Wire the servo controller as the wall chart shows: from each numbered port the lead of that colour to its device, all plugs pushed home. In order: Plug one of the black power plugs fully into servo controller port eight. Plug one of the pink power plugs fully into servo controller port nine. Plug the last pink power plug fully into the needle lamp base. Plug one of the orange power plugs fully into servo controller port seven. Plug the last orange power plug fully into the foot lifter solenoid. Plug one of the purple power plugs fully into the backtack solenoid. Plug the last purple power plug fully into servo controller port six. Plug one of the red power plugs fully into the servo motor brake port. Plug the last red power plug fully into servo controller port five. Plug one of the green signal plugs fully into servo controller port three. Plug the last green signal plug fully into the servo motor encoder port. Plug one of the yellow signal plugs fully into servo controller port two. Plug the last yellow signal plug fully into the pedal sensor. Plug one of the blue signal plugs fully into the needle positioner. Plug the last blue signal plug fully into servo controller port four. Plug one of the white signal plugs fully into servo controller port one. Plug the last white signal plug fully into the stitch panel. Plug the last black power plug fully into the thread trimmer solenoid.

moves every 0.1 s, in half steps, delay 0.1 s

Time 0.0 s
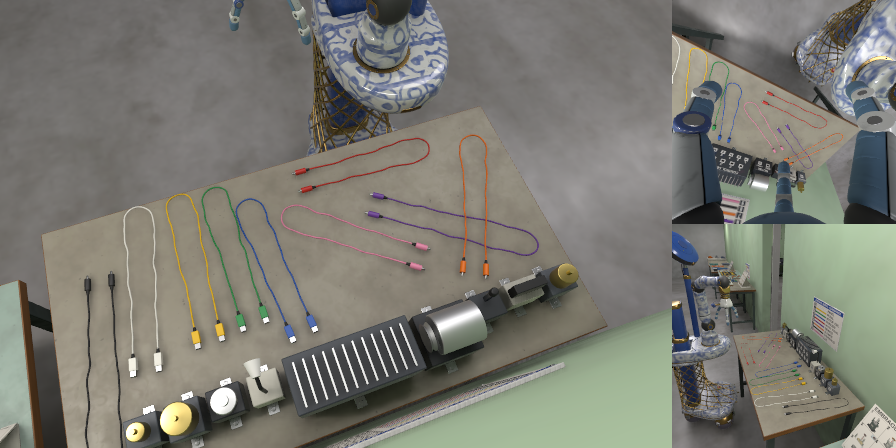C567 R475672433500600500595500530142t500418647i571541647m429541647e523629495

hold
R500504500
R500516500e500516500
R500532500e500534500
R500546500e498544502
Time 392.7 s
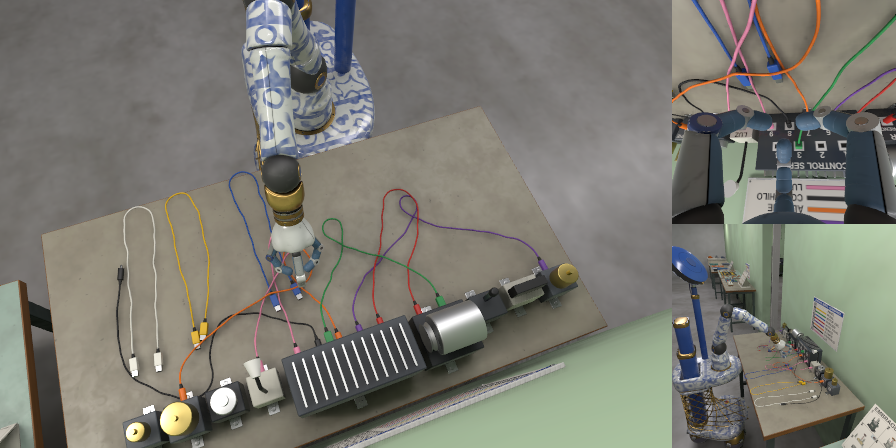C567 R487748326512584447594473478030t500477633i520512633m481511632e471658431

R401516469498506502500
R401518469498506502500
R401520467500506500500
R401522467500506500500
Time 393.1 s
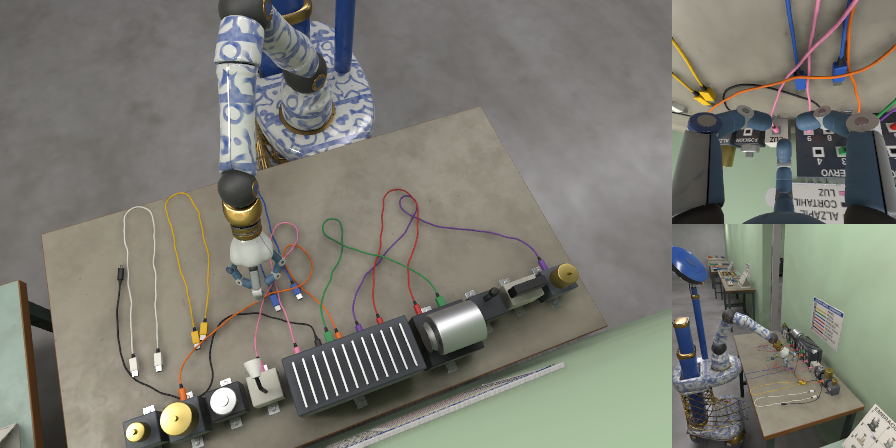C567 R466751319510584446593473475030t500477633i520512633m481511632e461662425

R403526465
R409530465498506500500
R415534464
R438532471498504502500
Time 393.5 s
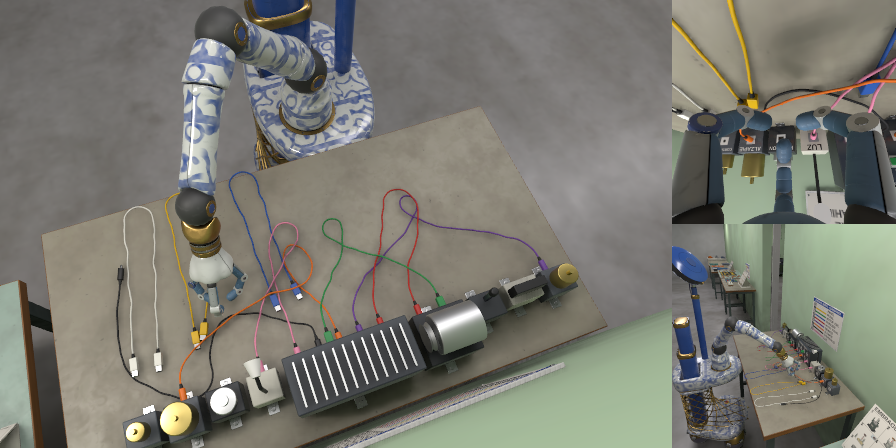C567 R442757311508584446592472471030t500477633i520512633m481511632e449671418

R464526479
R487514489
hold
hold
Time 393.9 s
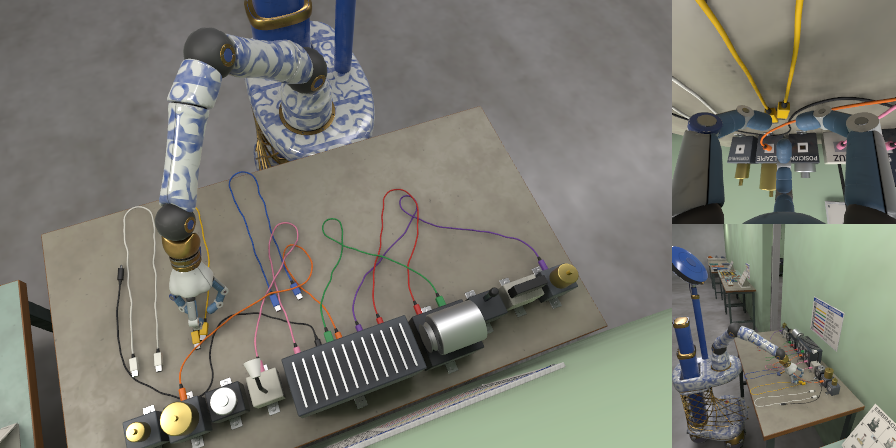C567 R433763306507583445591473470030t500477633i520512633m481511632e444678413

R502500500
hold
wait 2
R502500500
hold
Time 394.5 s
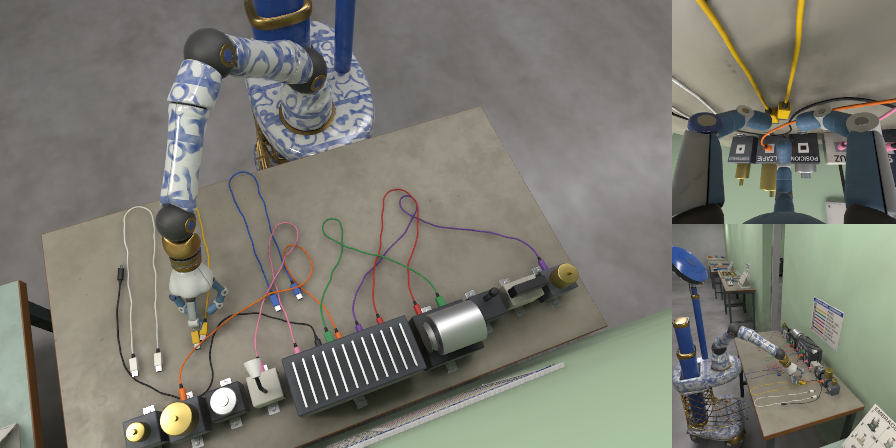C567 R433763306507583445591473469030t500477633i520512633m481511632e444677413

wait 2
Rm511493503
Rm515491495
Rm518489485
Rm518490483
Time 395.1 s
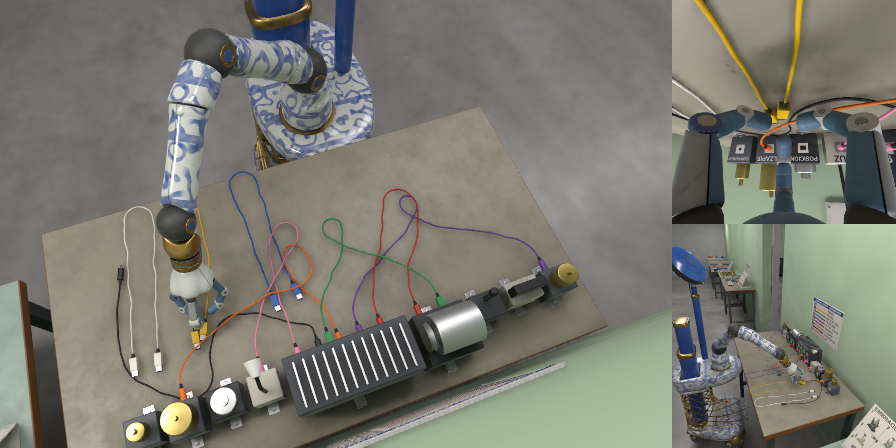C567 R433763306507583445591473469024t500477633i520512633m488506634e444677413

Rm515491481
Rm513493481
Rm511494481
Rm509495485
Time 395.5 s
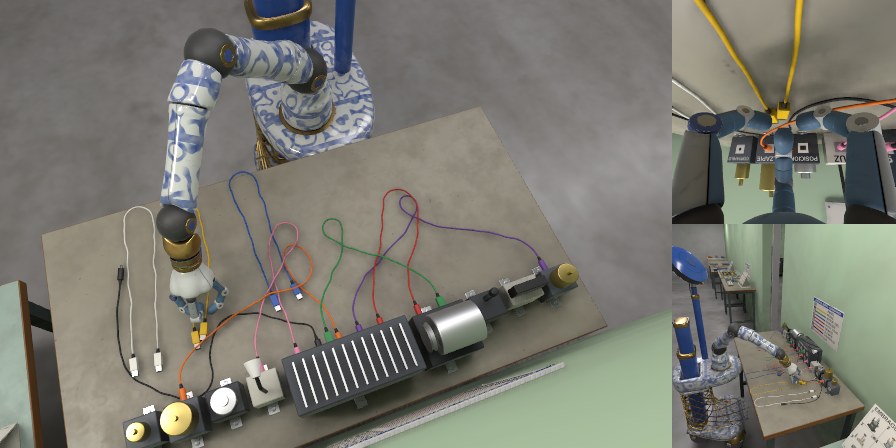C567 R433763306507583445591473469021t500477633i520512633m509495610e444677413

hold
hold
hold
R500510496500506500500
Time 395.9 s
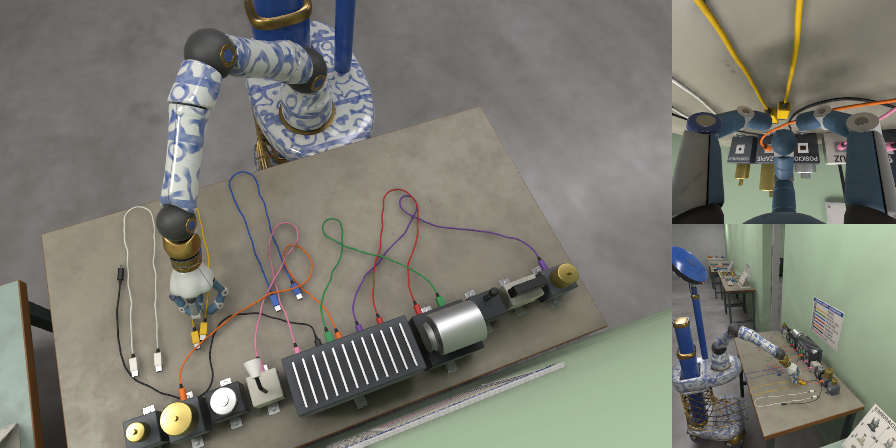C567 R433763306507583445591473469028t500477633i520512633m517490596e444677413

R499522492500512500500
R501526490500510500500
R501524490
R501516488
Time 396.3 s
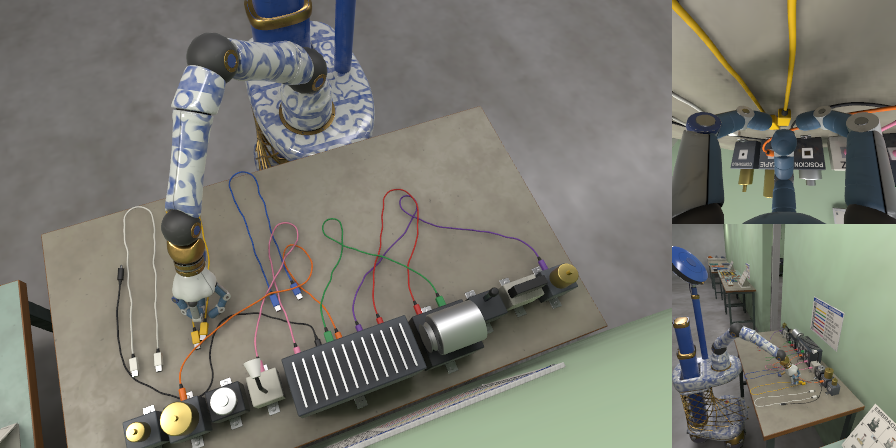C567 R433766305504583445590473465028t500477633i520512633m518490595e445678411

R501510486
R501506482
R499502482
R499500488
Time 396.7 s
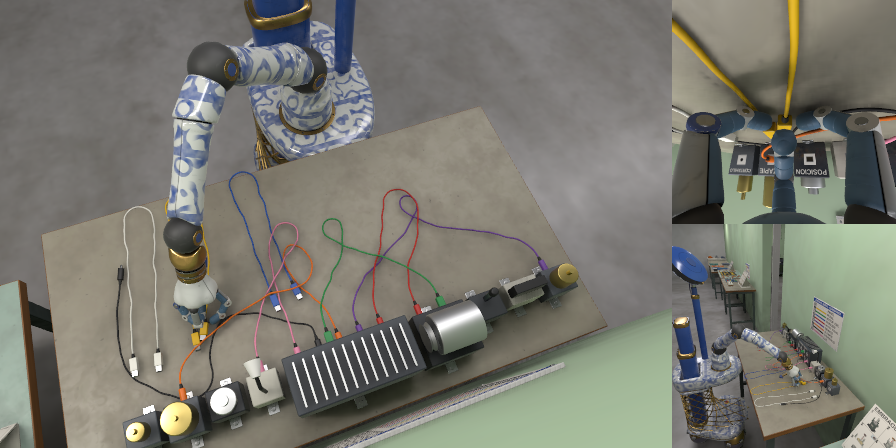C567 R433770301503583445589473464028t500477632i520512633m518490595e445681408

hold
hold
hold
hold
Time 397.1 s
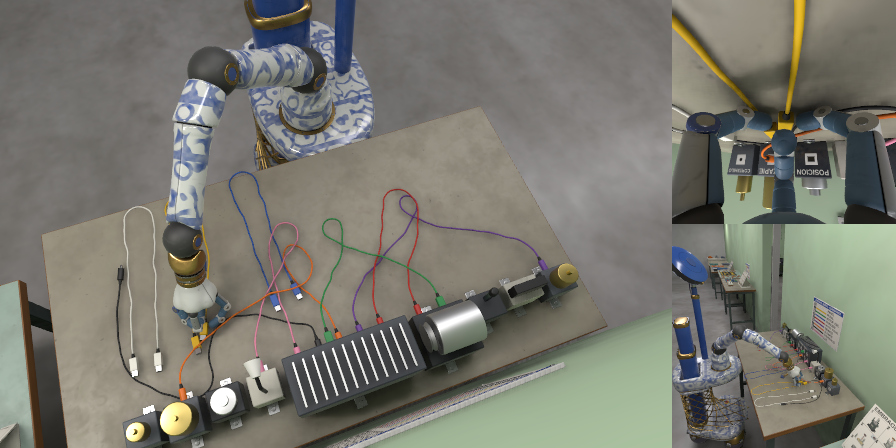C567 R433770300503583445589473464028t500477632i520512633m518490595e445682407

Rt500509506i489493503
Rt500514509i488493502
Rt500516506i487492499
Rt500519501i484490494
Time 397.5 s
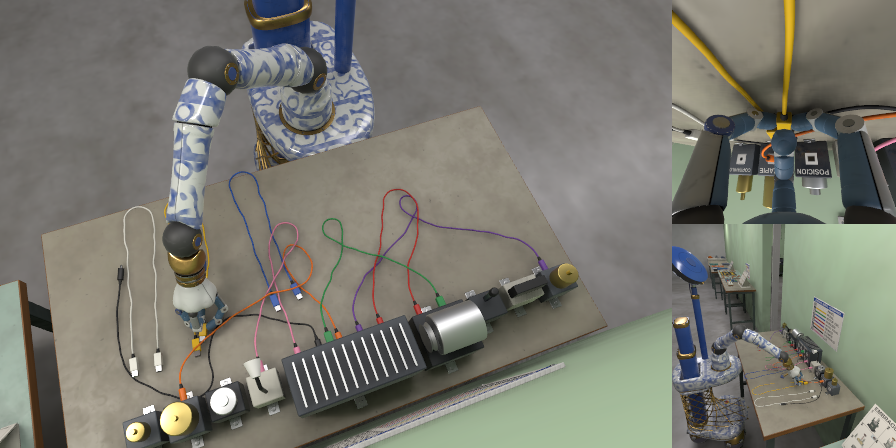C567 R433769300503583445589473464018t500485641i513510637m518490595e445682407

Rt500523495i484487490
Rt500528488
Rt500531479
Rt500523484
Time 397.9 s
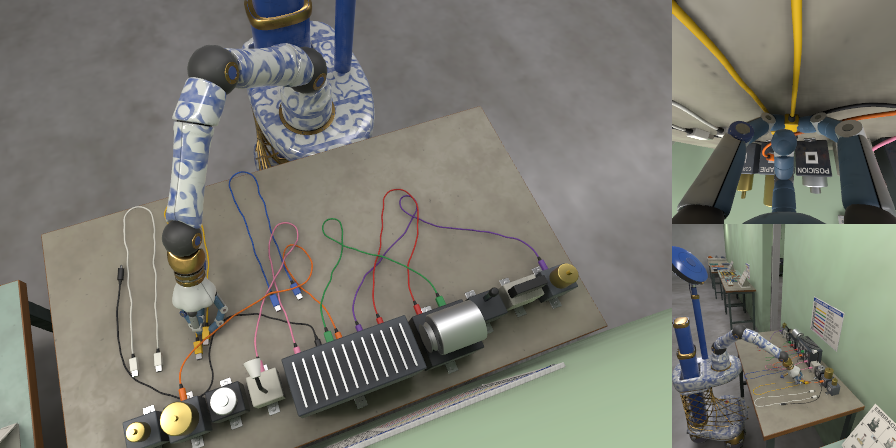C567 R433769300503583445589473464015t500497644i512519641m518490595e445682407

Rt500512491
hold
hold
hold
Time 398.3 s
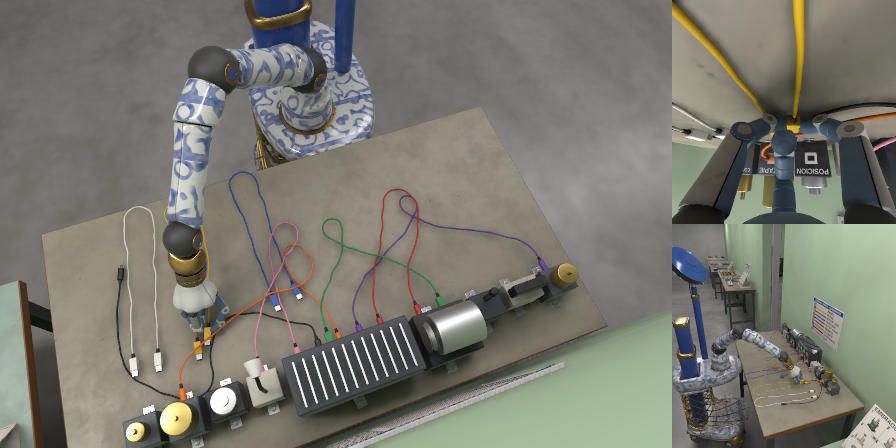C567 R433769300503583445589473464015t500497644i512520641m518490595e445682407

R499498510
R498494522
R497490536
R497486546
R498472548
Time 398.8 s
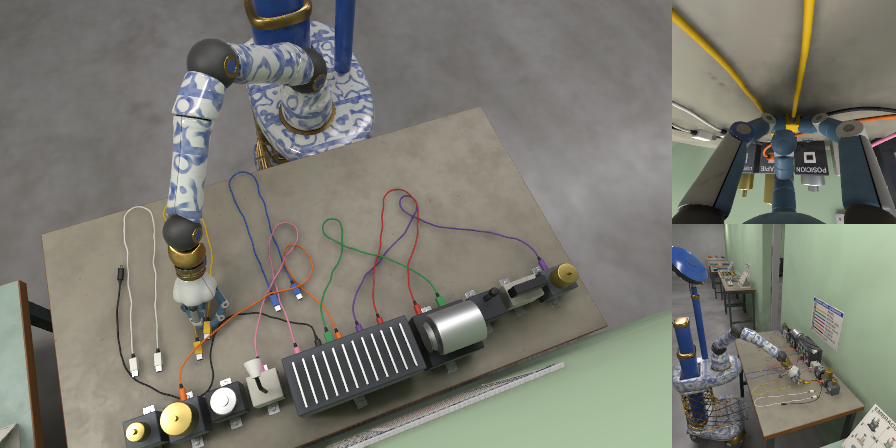C567 R433768304503583445589473464015t500496644i512519641m518490595e445679410

R497456540
R500438524
R503424512502496500500
R515416513502490500500
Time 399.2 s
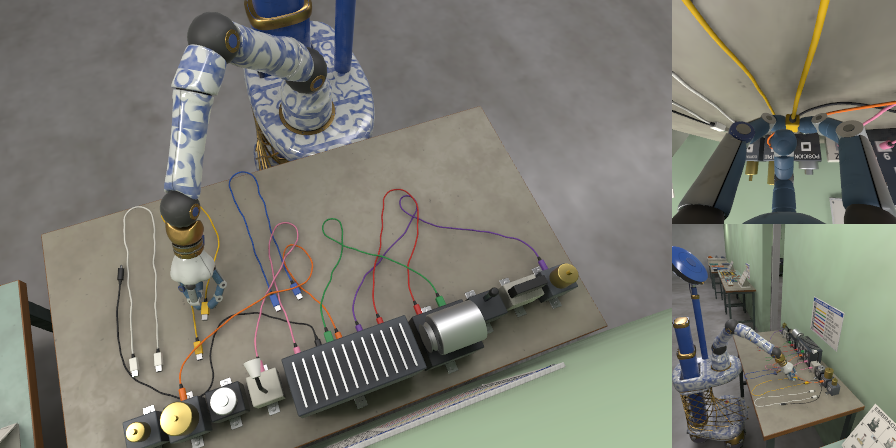C567 R432762312503583445589473464015t500496644i512519641m518490595e447672419

R530418522500484500500
R555440534500482500500
R579464542500480500500
R591480543500482500500
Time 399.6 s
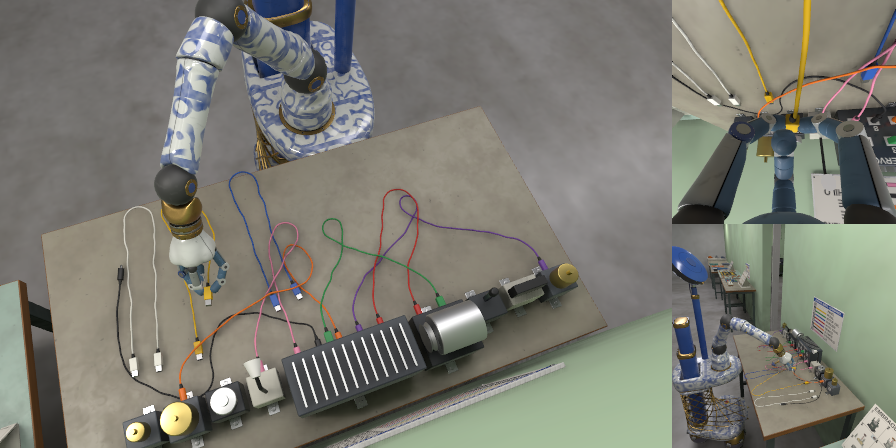C567 R439744317508583445592473473015t500496644i512519641m518490595e451665427

R595486541502484500500
R595490539502488500500e543474535
R597490537500490500500
R597492537500492500500
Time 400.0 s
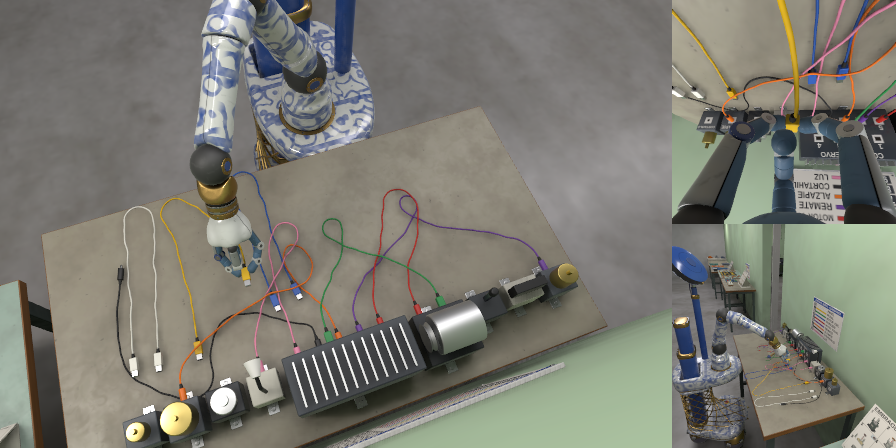C567 R459740326513583446595474483015t500496644i512519641m518490595e461659436

R597494535502494500500
R597496533502494500500
R599498531
R600500529500496500500
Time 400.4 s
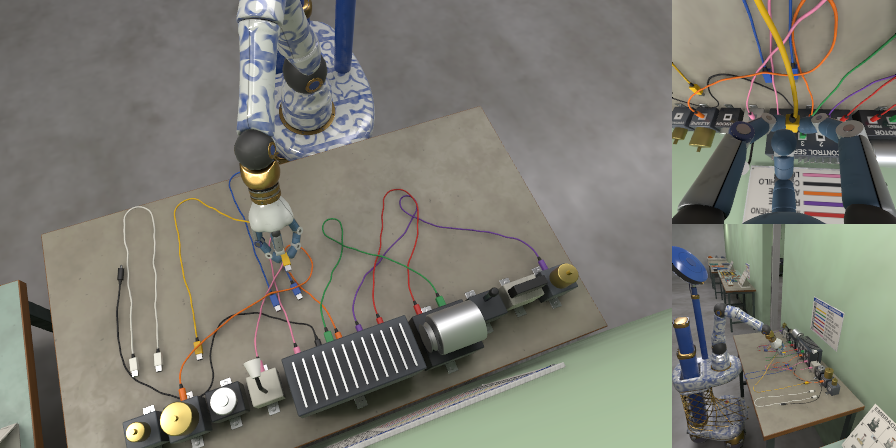C567 R480739334515583447596475488015t500496644i512519641m518490595e474654442

R600500523500496500500
R599502507500496500500
R593506487
R567508453500498500500
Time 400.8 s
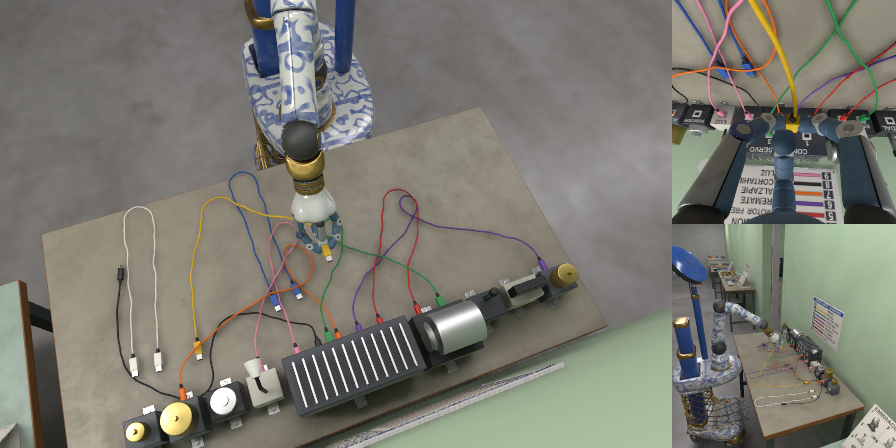C567 R501739338515583447596476490015t500496644i512519641m518490595e483653445

R536508421500498500500
R501510406
R479510407
R475506434
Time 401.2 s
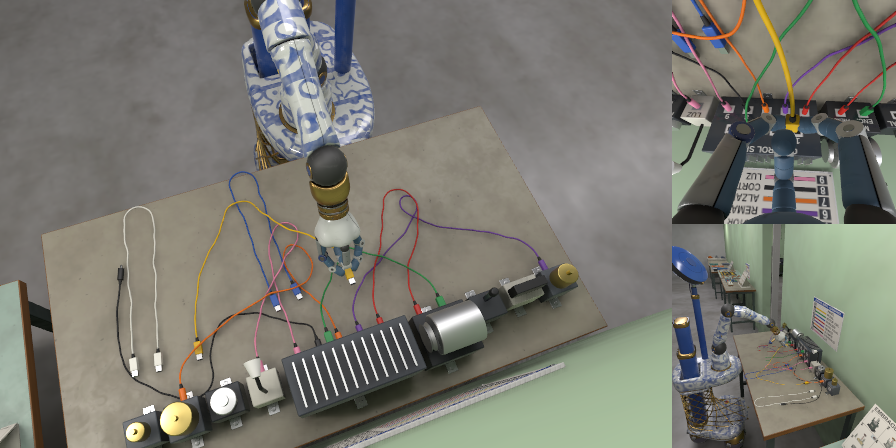C567 R510741324516584448597476491015t500496644i512519641m518490595e475658428

R483504461
R491498485
R494498494498500502500
hold
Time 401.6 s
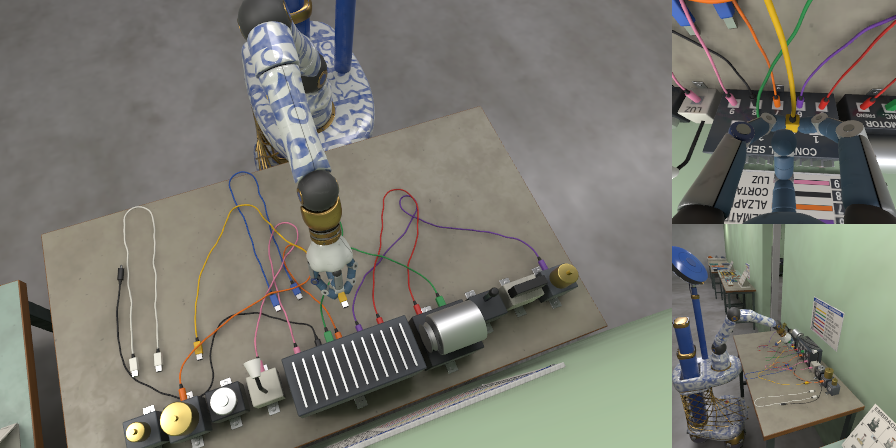C567 R507742315516584448597476491015t500496644i512519641m518490595e471662420

hold
hold
hold
R505506492498502500500
R511514481496502502500
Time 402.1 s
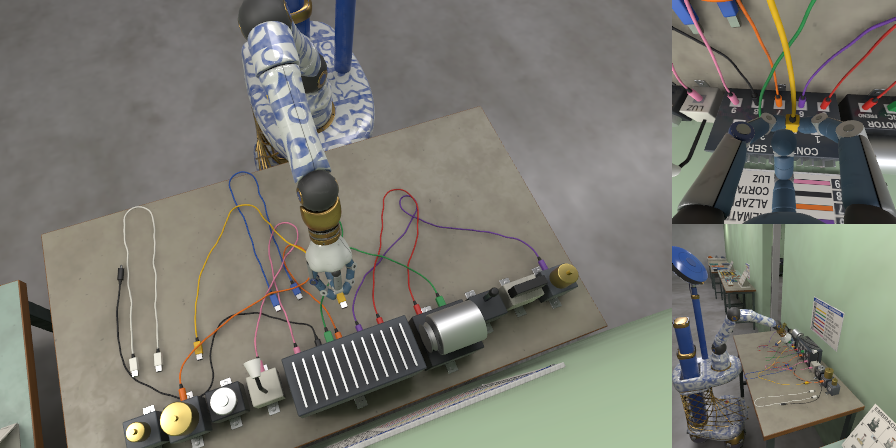C567 R506742314515584448597477491015t500496644i512519641m518490595e471662420

R514520475
R514522473498500502500
R512518469
R512514467
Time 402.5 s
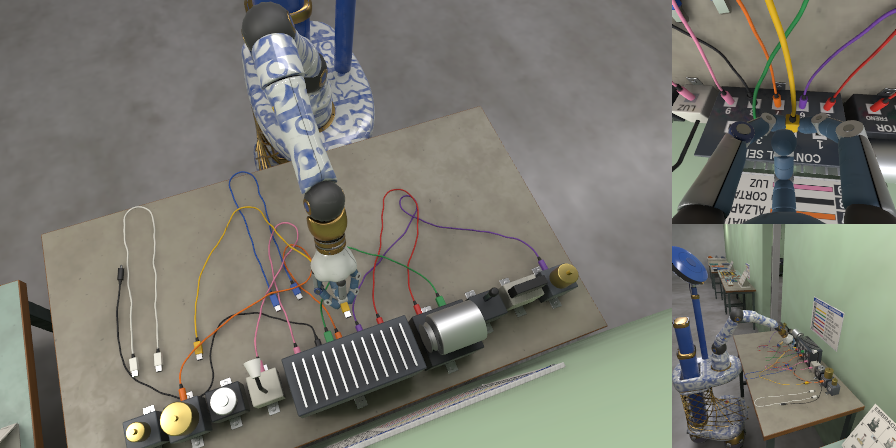C567 R509746309514583446597478491015t500496644i512519641m518490595e473664415

R512508469498502500500
R508502475
R505500486
R503500492
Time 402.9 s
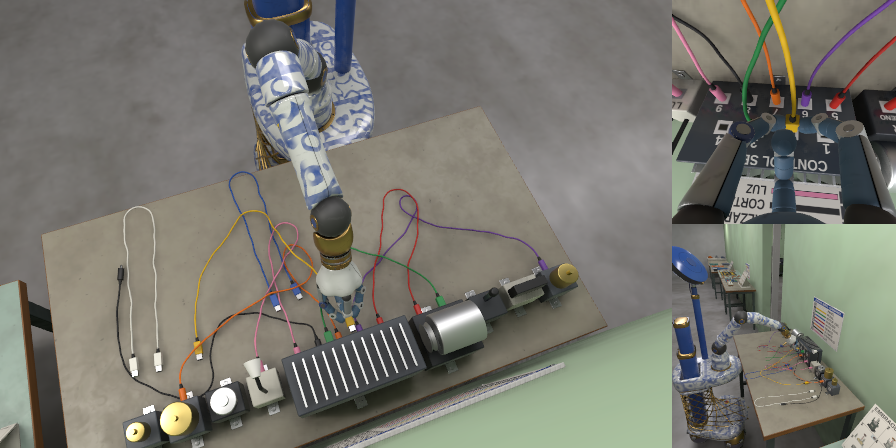C567 R511748303513583446597478490015t500496644i512519641m518490595e475668409

R502498496
R500498498
hold
hold
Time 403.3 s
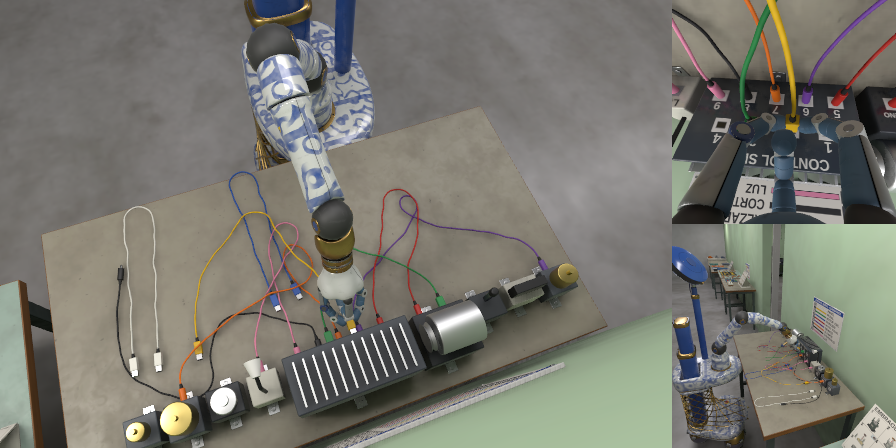C567 R512748302513583445597478490015t500496644i512519641m518490595e475669408

hold
R500500498506500504500
R502502496510500505500
R504502494508500503500
R503500492
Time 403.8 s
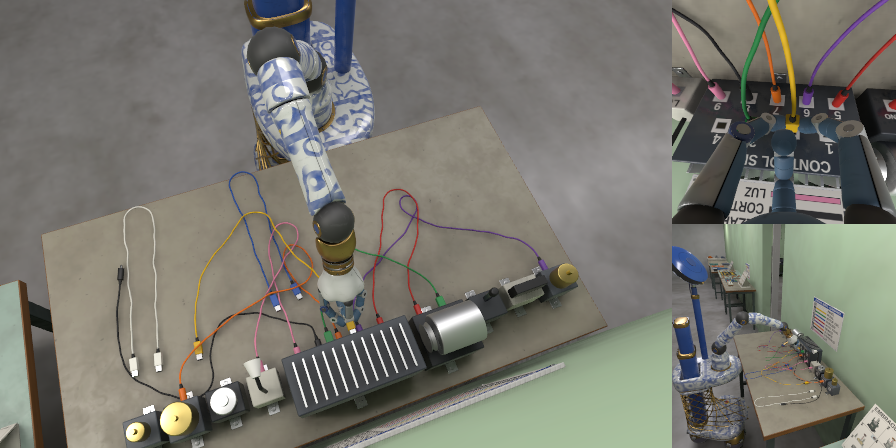C567 R512748301511585448598480489015t500496644i512519641m518490595e475670406

R503500490
R505500490
R507500487
R509500485
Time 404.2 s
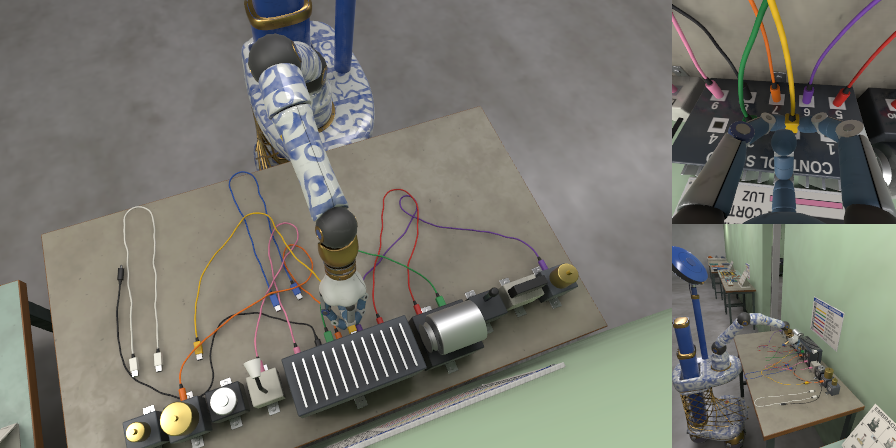C567 R512748300511586450598481489015t500496645i513518641m518490595e476671404

R507500489
hold
hold
Rt500496501i495492495
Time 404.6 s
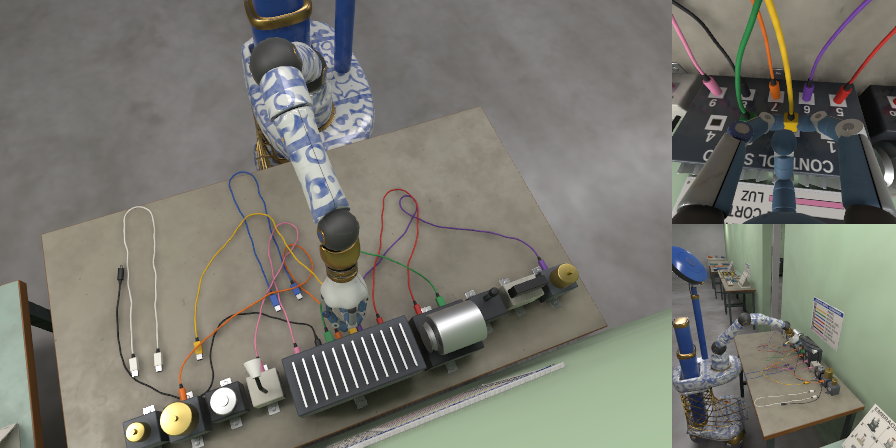C567 R513748299511586450598481489015t500494645i513516641m518490595e476672403

Rt500478503i517507501
Rt500481501i522506503
Rt500481500i526509505
Rt500497497i506499504
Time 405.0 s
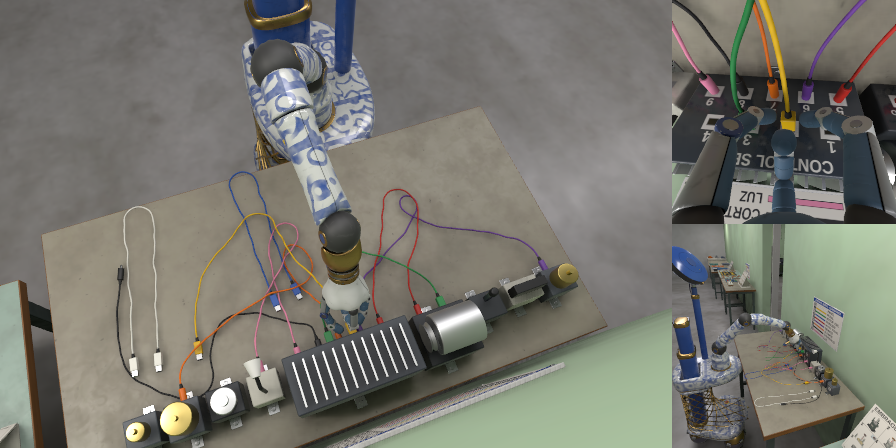C567 R514748298511586450598481489034t500477647i525519642m518490595e477673402

Rt500502496i493496502
Rt500509495i488495501
R500500500t500510496i492496501
hold
